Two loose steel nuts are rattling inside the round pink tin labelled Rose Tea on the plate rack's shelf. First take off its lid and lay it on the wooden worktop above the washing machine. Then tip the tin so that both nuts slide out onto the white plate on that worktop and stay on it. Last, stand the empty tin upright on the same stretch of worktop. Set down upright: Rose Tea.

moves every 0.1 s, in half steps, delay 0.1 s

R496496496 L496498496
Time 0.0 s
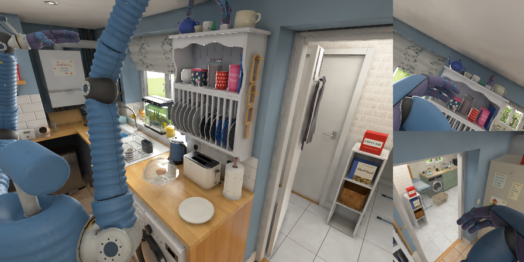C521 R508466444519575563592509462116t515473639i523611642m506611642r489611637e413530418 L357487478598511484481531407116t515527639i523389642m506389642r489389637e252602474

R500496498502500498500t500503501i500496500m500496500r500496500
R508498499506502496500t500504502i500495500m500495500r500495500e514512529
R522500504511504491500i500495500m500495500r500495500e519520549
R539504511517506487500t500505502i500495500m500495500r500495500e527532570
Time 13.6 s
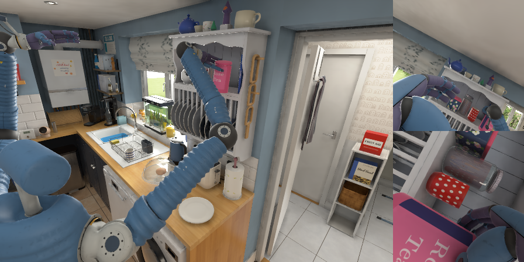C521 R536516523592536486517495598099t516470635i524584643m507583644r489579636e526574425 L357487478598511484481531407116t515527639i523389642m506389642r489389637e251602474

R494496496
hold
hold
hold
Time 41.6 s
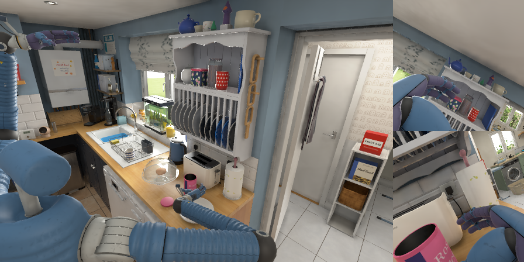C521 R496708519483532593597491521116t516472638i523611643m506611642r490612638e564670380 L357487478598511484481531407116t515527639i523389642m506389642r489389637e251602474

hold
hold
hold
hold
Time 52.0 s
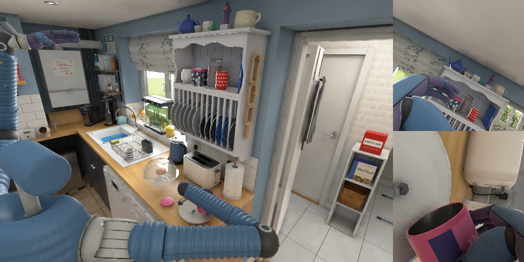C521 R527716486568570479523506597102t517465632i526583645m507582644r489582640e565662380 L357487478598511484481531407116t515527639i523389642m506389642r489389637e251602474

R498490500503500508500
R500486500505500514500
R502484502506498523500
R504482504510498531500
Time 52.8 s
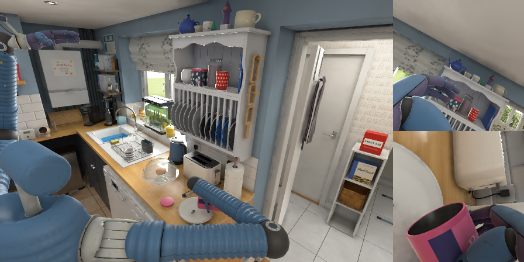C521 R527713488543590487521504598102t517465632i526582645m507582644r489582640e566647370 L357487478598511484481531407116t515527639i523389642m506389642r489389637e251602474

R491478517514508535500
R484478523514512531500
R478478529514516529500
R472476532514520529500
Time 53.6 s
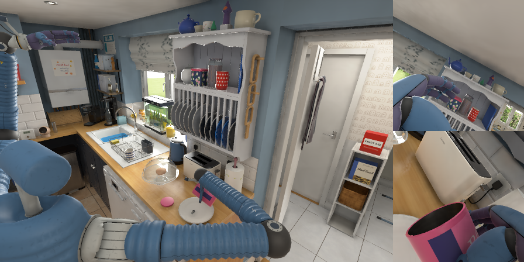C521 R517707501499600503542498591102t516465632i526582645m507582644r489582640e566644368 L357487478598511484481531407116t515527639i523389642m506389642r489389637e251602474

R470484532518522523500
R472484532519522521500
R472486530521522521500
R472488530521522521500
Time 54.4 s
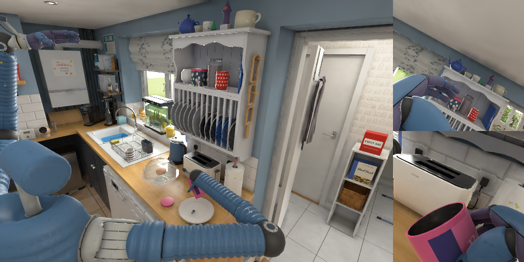C521 R504702517473590536571493571102t516465632i526582645m507582644r489582640e566652375 L357487478598511484481531407116t515527639i523389642m506389642r489389637e251602474

R472498526525524514500
R472498528527524514500
R472502526527522514500
R472504526525522514500
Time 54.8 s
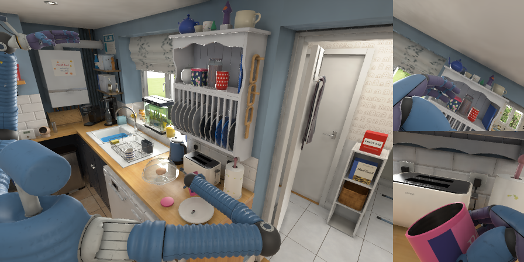C521 R499702524472578556582490556102t516465632i526582645m507582644r489582640e565658379 L357487478598511484481531407116t515527639i523389642m506389642r489389637e251602474

R472506526525522512500
R472510526527522510500
R472516524530522508500
R474520524530522506500
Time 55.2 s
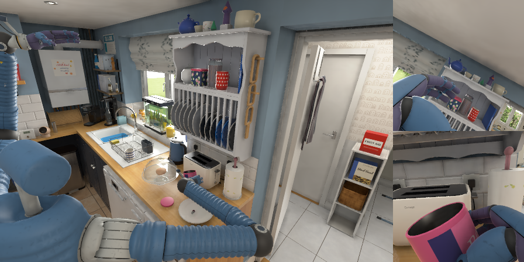C521 R494704531476563574591488540102t516465632i526582645m507582644r489582640e563669387 L357487478598511484481531407116t515527639i523389642m506389642r489389637e251602474

R474522522530522506500
R474522522530522506500
R474524522528520506500
R477526518524518504500
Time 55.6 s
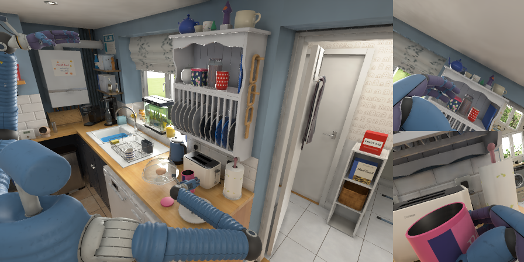C521 R489708537486544588597486522102t516465632i526582645m507582644r489582640e557685395 L357487478598511484481531407116t515527639i523389642m506389642r489389637e251602474

R481526513518514503500e470556528
R490526505512508501500e481534517
R494522502506504500500
R496518500
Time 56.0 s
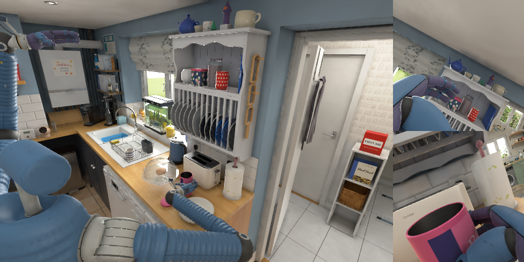C521 R487714540493534594598486512102t516465632i526582645m507582644r489582640e551697400 L357487478598511484481531407116t515527639i523389642m506389642r489389637e251602474

R498510498 L496496496
R498504498
R498500498
hold
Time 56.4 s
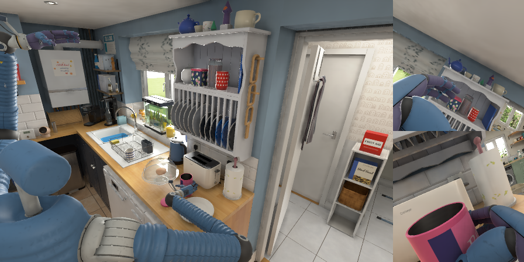C521 R487717540493533594598486512102t517465632i526582645m507582644r489582640e550699400 L357487478598511484481531407116t515527639i523389642m506389642r489389637e251602474

hold
hold
Rt499505503i500495500m500498500r500496499
Rt499500500i499500500m500499500r500499500
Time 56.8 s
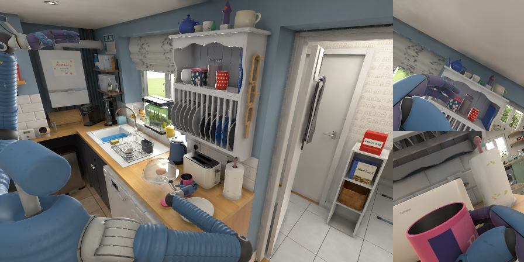C521 R487717540493534594598487512102t517465632i526583645m507582645r489582640e550699400 L357487478598511484481531407116t515527639i523389642m506389642r489389637e251602474

Rt500498502i500501500m500501500r500501500
Rt500501503
Rt500502501i500501500m500502500r500501500
Rt500497498i500502500r500502500
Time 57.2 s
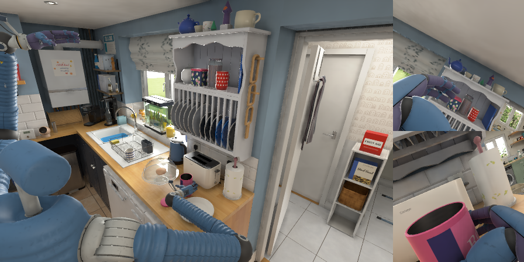C521 R487717540493534594598486512103t517465635i526584645m507583645r489583640e550699400 L357487478598511484481531407116t515527639i523389642m506389642r489389637e251602474

Rt499499499i499505499m500506499r500506499
Rt499505503i499508498m500511498r501512498
Rt499508504i498512497m499513498r501514498
R498496496t499506503i499513498m499512498r501513499
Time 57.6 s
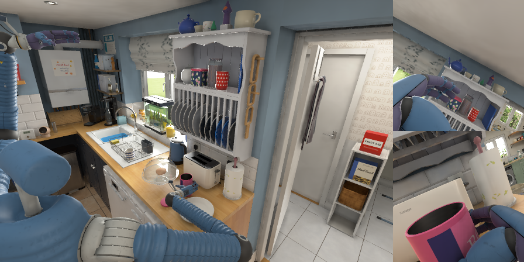C521 R487717540493534594598486512110t516467636i524591644m507593643r489592639e550699400 L357487478598511484481531407116t515527639i523389642m506389642r489389637e251602474

R499492490t499503502i499512499m499510499r500511499
R499488482t499502501i499511500m500510500r500510499
R500484472498500500500i500509500m500509500r500509500
R501478462496500500500i500505500
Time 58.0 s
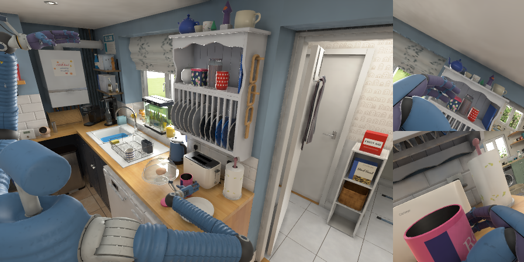C521 R487716538493534594598486512116t515472638i523608643m506607642r489608637e551698399 L357487478598511484481531407116t515527639i523389642m506389642r489389637e251602474

R499470454494500500500
R500462450492500499500e522458477
R500448450488500499500e523446482
R502432450484500497500
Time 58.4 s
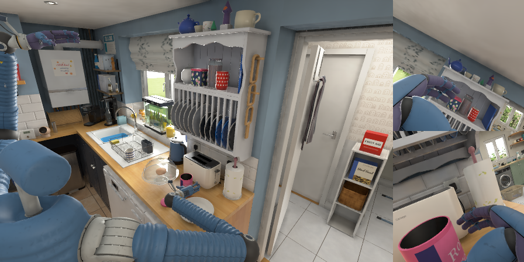C521 R488710528493539592598487513116t515473638i523611642m506611642r489612638e555691394 L357487478598511484481531407116t515527639i523389642m506389642r489389637e251602474

R501416452478500496500
R501402458474500498500
R498394466470500498500
R498392472470500498500e507454517
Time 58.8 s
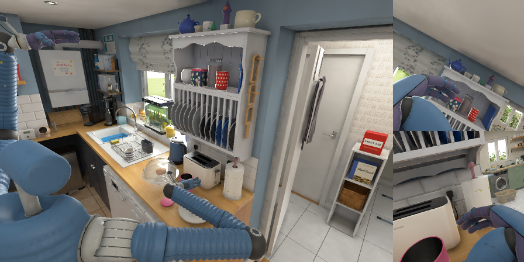C521 R489694519494553584598487514116t515473638i523611642m506611642r489612638e560679391 L357487478598511484481531407116t515527639i523389642m506389642r489389637e251602474

R498400478474500498500e505462520
R497414482478500498500
R497438486484500499500
R497460492488498497500
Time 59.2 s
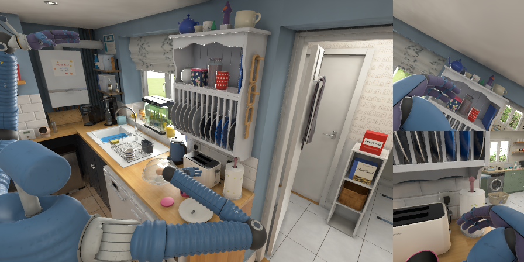C521 R489675514495567574598489516116t515473638i523611642m506611642r489612638e560671396 L357487478598511483481531407116t515527639i523389642m506389642r489389637e251602474

R498478496
hold
hold
R496496498
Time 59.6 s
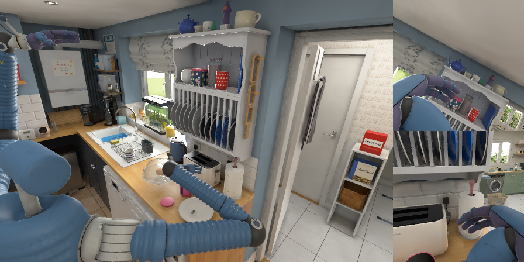C521 R489672513495570571598489518116t515473638i523611642m506611642r489612638e560671398 L357487478598511484481531407116t515527639i523389642m506389642r489389637e251602474

hold
hold
hold
hold
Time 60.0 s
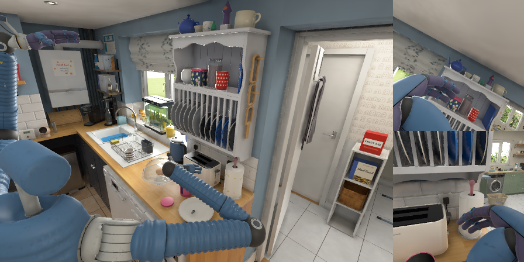C521 R489672513495570571598489518116t515473638i523611642m506611642r489612638e560671398 L357487478598511484481531407116t515527639i523389642m506389642r489389637e251602474

hold
hold
hold
hold
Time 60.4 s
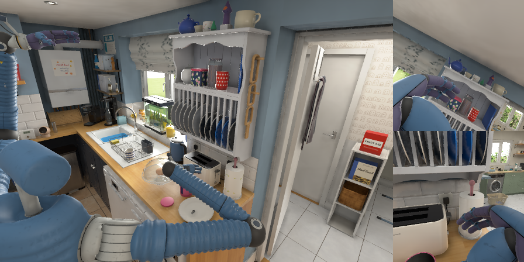C521 R489672513495570571598489518116t515473638i523611642m506611642r489612638e560671398 L357487478598511484481531407116t515527639i523389642m506389642r489389637e251602474

hold
hold
hold
hold
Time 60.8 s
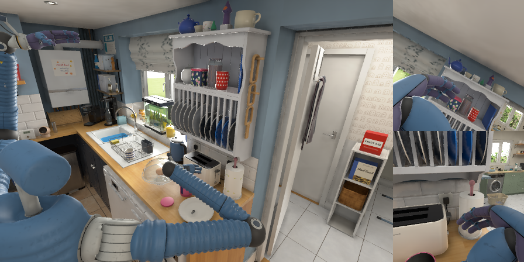C521 R489672513495570571598489518116t515473638i523611642m506611642r489612638e560671398 L357487478598511484481531407116t515527639i523389642m506389642r489389637e251602474

hold
hold
hold
hold
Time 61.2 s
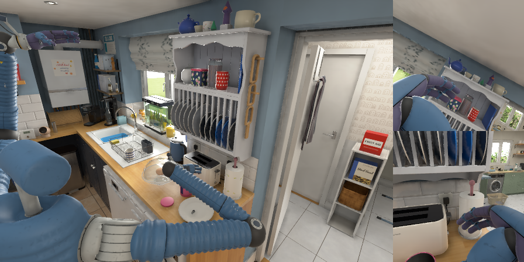C521 R489672513495570571598489518116t515473638i523611642m506611642r489612638e560671398 L357487478598511484481531407116t515527639i523389642m506389642r489389637e251602474

hold
hold
hold
hold
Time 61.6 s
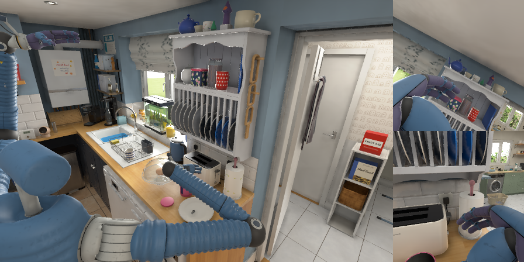C521 R489672513495570571598489518116t515473638i523611642m506611642r489612638e560671398 L357487478598511484481531407116t515527639i523389642m506389642r489389637e251602474

done
